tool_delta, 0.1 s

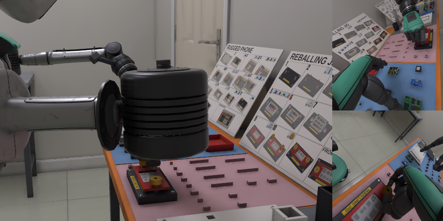R -45 304 829, 0 100 -1, -54 1 84, 9, tips 17 29 106, 18 64 108, 7 43 68, -10 40 61, -21 40 55. L -66 245 1072, 7 95 -29, -79 23 57, 96, tips 15 12 123, 21 -106 124, 4 -106 125, -13 -107 122, -28 -104 102. Base. Camera 335, 0 21 98, 100 0 0

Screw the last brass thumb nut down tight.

R500499499499500546491t501505498i501493497m500500499r500500498l500499499 L500500500 B500500500
